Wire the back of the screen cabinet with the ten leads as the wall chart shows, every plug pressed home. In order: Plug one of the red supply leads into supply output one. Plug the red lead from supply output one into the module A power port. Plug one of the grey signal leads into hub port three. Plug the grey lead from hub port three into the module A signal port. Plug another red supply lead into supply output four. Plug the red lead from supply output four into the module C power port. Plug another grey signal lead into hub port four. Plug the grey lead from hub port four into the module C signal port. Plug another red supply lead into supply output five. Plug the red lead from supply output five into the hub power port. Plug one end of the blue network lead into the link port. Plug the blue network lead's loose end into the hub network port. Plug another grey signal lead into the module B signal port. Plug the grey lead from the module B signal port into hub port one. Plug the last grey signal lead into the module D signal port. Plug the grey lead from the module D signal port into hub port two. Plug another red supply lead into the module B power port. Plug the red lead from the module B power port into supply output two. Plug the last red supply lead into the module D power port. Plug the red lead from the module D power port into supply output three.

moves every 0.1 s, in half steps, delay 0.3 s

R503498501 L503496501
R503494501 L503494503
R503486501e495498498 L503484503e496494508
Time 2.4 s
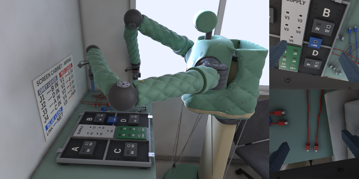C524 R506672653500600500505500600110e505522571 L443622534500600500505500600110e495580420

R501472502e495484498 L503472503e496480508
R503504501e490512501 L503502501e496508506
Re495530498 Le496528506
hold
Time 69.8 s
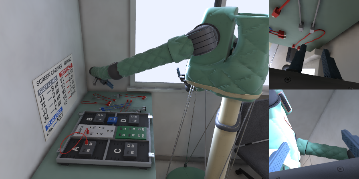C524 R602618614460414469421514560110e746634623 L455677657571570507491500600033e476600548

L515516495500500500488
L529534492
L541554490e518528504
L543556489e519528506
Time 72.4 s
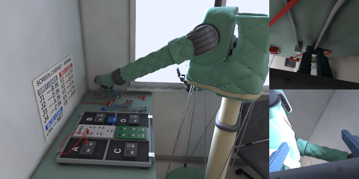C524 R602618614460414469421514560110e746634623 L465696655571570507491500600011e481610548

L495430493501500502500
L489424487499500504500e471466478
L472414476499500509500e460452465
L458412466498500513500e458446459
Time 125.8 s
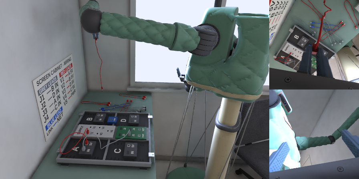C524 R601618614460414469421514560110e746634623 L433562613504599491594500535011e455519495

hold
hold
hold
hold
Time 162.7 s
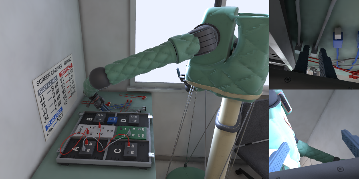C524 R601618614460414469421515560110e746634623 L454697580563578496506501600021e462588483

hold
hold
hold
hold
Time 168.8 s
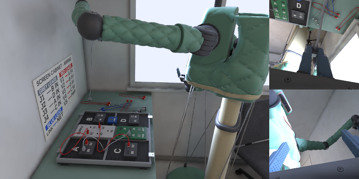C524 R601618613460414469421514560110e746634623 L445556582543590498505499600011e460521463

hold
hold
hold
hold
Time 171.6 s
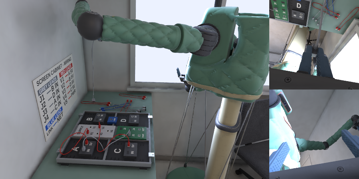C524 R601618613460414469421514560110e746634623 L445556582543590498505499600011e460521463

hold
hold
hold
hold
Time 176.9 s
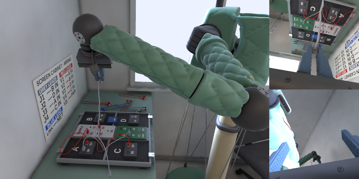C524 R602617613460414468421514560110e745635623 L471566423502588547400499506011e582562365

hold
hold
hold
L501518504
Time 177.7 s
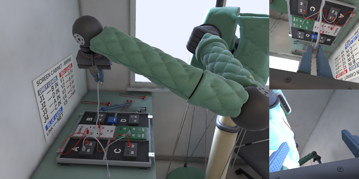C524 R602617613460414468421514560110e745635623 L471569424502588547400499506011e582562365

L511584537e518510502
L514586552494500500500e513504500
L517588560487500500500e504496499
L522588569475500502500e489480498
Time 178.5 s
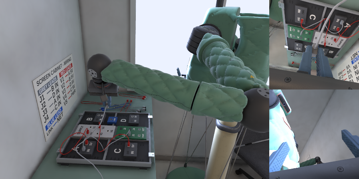C524 R602617613460414468421514560110e745635623 L475603439502593536400500506011e587563365

L525584584455500503500e372460515
L524574583459500504500e359468526
L526570582461500503500e344480539
L526560576463500502500e340486551
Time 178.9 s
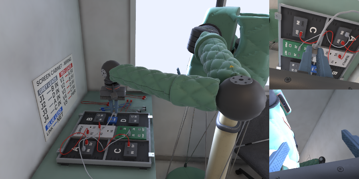C524 R602617613460414469421514560110e745635623 L480622455501600505400500506011e572555365

L524550570465500502500
L524546568469500502500
L524544568469500502500
L523538566471500502500
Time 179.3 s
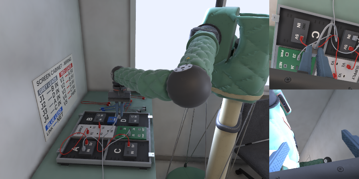C524 R601618613460414469421514560110e745635623 L484636469499598480400500506011e540550373

L523534566471500502500
L523534566471500502500e357508630
L526534567471500502500
L524532568471500502500
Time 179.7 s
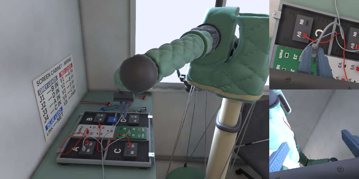C524 R601618613460414469421515560110e745635623 L489646485497590457400500506011e507548391

L523532566471500502500e392522652
L522530564471500502500e407526653
L520530559473498501500e429532641
L520542552477498500500
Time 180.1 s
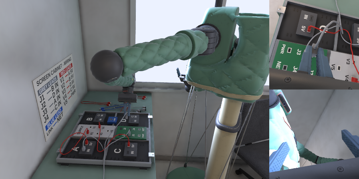C524 R601618613460414469422515560110e745635623 L493654498496579439400500506011e480551419

L516550541484500501500
L511560526490500501500
L506564513
L503562503
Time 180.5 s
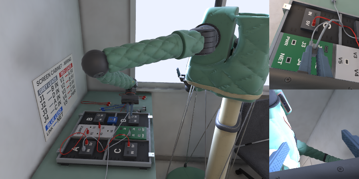C524 R601618614460414469421515560110e745635623 L497662510497567425400501505011e464558448

L502554499
L502532499
hold
L503500501
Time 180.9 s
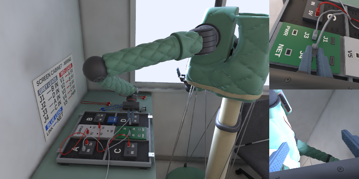C524 R601618613460414469421514560110e745634623 L497675512496564423400500505011e462567459

hold
hold
hold
L502496499
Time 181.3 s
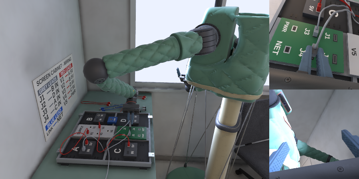C524 R601618613460414469422514560110e745634623 L498678512496564424400500505011e462570460

L503496497
hold
hold
hold
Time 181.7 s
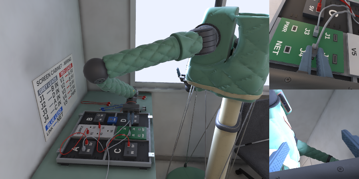C524 R601618613460414469421514560110e745635623 L498678512496564424400500505011e462570460

L502510499516502499500
L502522499529502498500
L503522497525500500500
L503514497e504498488
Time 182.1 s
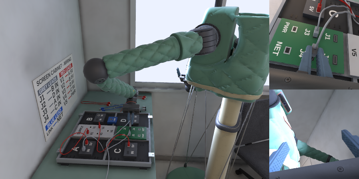C524 R601618613460414469421514560110e745635623 L498678512496564424400500505011e462570459

L501506496500500500500
L501504491494500500500
L502504493485500501500
L503506497477500502500
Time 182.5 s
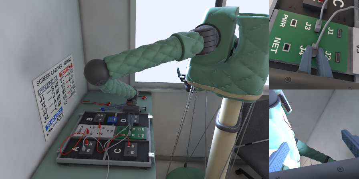C524 R602617613460414468422514560110e746634623 L498682512496575434400500506011e464569452

L504508499473500503500
L505510502479500501500
L505510502489500500500
L503510503
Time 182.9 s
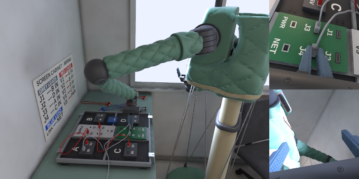C524 R601618614460414469422515560110e745635623 L498683512496567426400500506011e462570458

L502506499
L501508497504500501500
L502508495
L502510495
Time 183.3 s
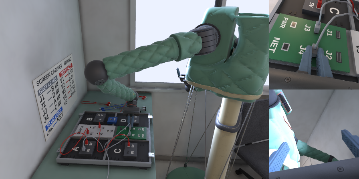C524 R601618613460414469421514560110e745635623 L498684512495560420400500506011e461574465

L503510497504498499500
hold
L503506497
L503502497
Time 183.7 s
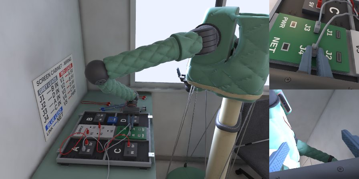C524 R602618614460414469421514560110e745635623 L498684512494561421400500507011e461574464

hold
hold
hold
hold
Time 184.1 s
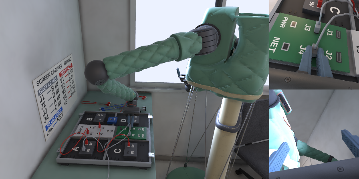C524 R601618614460414469421514560110e745635623 L498684512495562422400500506011e461573464

hold
hold
hold
L503502497502500499510
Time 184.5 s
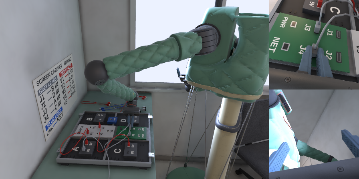C524 R601618614460414469421514560110e745635623 L498684512495562422400500506011e461573463

hold
hold
L502498499500500500500
hold
hold
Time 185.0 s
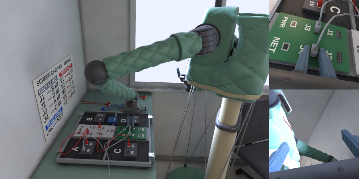C524 R601618613460414469421514560110e745635623 L498684512495562422400500506021e462573463

L503496503
L504484518
L504468537
L505456551
L507450557
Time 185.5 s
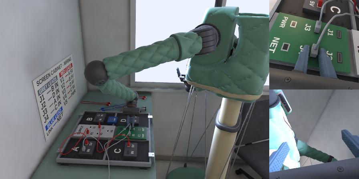C524 R601618613460414469421514560110e745635623 L498684512495562422400500506021e462573463

L506444559e485480543
L505436556500498500500e487476536
L506434540506490494500e494470500
L508436523512478487500e502468457
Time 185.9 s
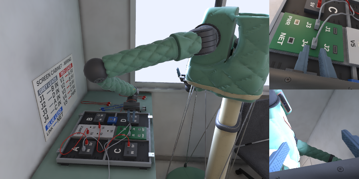C524 R601618613460414469421514560110e745635623 L498677521495562422400500506021e460572469

L508456493522462479500e519472402
L508478470531448474500e539480362
L506488458537440472500
L504490463538438476500
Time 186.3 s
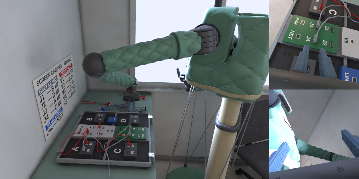C524 R601618614460414469421515560110e745635623 L499664530504566425400504499021e458566469

L503490467540438480500
L501490472538436482500
L500488475538434487500
L499488479538436489500
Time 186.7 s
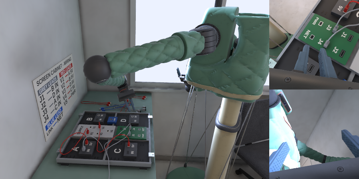C524 R601617613460414468422514560110e746634623 L500660524541577451410526465021e469562439

L497486478537434491500
L494486477535432492500
L491484475534430494500
L489486474533430497500
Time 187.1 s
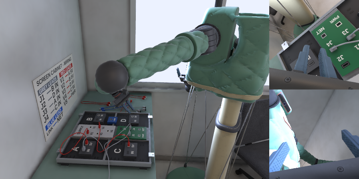C524 R601618613460414468422514560110e745635623 L500658519561579496435547440021e487559410

L486484473532430500500
L484484472530430500500
L482484466526428502500
Re498502501 L480486460523426500500e600464446
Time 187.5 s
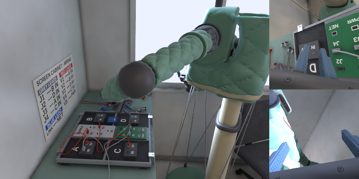C524 R601617613460414468421514560110e745635623 L498656514555572543469565430021e509552390

L478488455520424502500e601470450
L477488451513426502540e601482456
L478492444507424502540
L475492439504422501540
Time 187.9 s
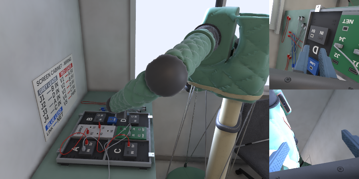C524 R601618613460414468421514560110e745635623 L494653508529562573499576435021e529544377

L477496434498424501540
L478498429493426498500
L478502425485428495500
L477504421478428493500
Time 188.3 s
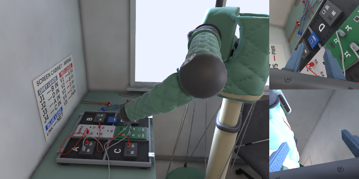C524 R601617613460414468421514560110e745635623 L488651496480555581533582452053e551542369

L477508417471430491500e522488497
L478512412466432488500e494488502
L483516409462438483500e463480509
L487518407457442479500e441482512
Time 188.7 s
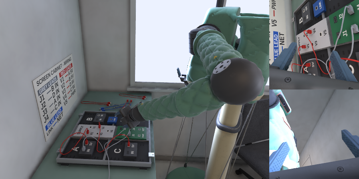C524 R602617613460414468421514560110e745635623 L483651480446563556556577468071e567542365

L489520408451448475500e427496517
L490516410447452470500e416504521
L493514413446458466500e409508525
L496512417442462461500e402520530
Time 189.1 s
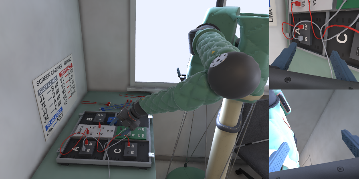C524 R602618613460414468421514560110e745635623 L480654464437576518573565479071e563539366

L499510424441468459500
L500506432442474456500
L502506440445478458500
L503510453453482463500
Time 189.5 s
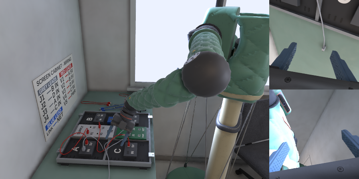C524 R601618613460414468421514560110e745635623 L478659443461585465592536487071e547541370

L501522472471488476500
L500534487
L503528497
hold
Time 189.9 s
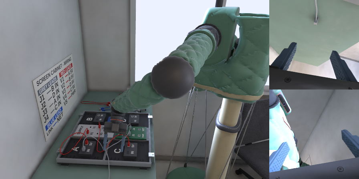C524 R601618613460414469421515560110e745635623 L479661430493573432600505495071e528546378

L503498501
hold
hold
hold
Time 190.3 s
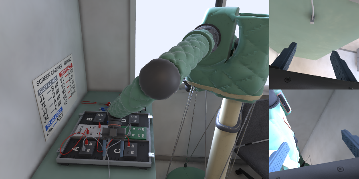C524 R601618613460414468421514560110e745635623 L479666428498569428600500497071e522548381

L501498502
L501498504
hold
hold
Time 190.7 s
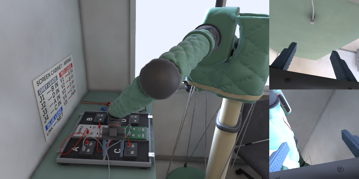C524 R601618613460414469422514560110e745635623 L478666428498569428600500497071e522548381

hold
L500516487506500500460
L495540474513498500460
L492566458521496499460
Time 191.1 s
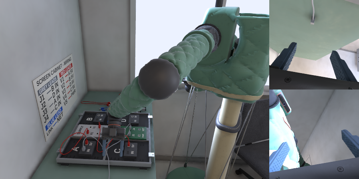C524 R601618613460414468421514560110e745635623 L478666428498569428600500497071e522548381

L489582449525496500460
L489580449524496502473
L489570455522498501500
L492552471515500501500
